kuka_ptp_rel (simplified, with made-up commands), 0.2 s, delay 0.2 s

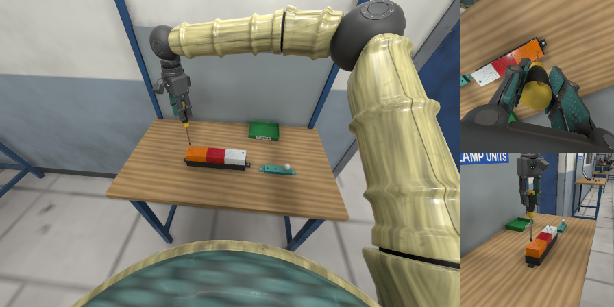R joints 114 3 78 86 -65 -82 122, 678 250 276, 0 0 -100, 69 73 0, 32. Torso joints 669. Camera 129 8 656, 68 7 -73, 10 -99 0

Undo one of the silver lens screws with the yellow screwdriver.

PTP_REL {A1 -1.60, A2 0.30, A3 2.02, A4 -0.07, A5 -1.82, A6 -1.66, A7 0.69}
GRIP(23.3)
